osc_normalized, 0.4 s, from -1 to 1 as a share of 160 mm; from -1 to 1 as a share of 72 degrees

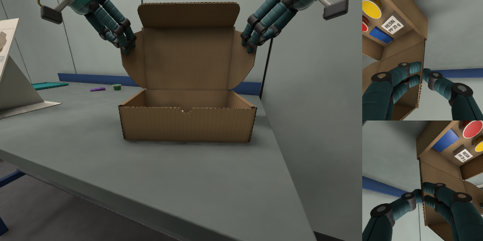R 590 -132 189, 48 48 -73, -66 75 4, 0, tips 0 -7 144, 12 6 146, -12 7 146. L 586 164 185, 51 -44 -74, 62 78 -4, 0, tips 0 6 145, 12 -8 146, -12 -9 146. Base. Head 4 22. Camera 196 6 155, 92 6 -38, 6 -100 0

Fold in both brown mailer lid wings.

[-0.116, 0.115, -0.005, -0.021, 0.006, -0.340, 1.00, 0.000, 0.000, 0.000, 0.000, 0.000, 0.000, 0.000, 0.000, 0.000, -0.113, -0.124, 0.005, 0.022, 0.006, 0.340, 1.00, 0.000, 0.000, 0.000, 0.000, 0.000, 0.000, 0.000, 0.000, 0.000, 0.000, 0.000, 0.000, 0.000, 0.000]
